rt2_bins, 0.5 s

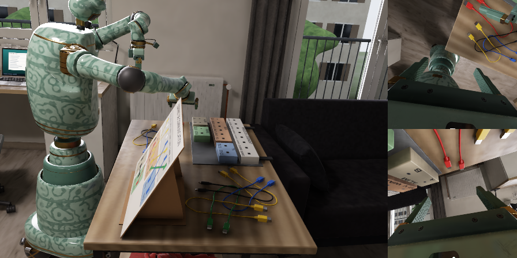R 553 -131 107, 22 74 -63, -96 29 0, 110. L 345 -50 240, 0 0 -100, 0 -100 0, 110. Base. Camera 255 -1636 582, 21 91 -36, 98 -21 6

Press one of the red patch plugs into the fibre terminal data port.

0 129 128 108 129 129 126 93 128 128 128 128 128 128 0 128 128 128
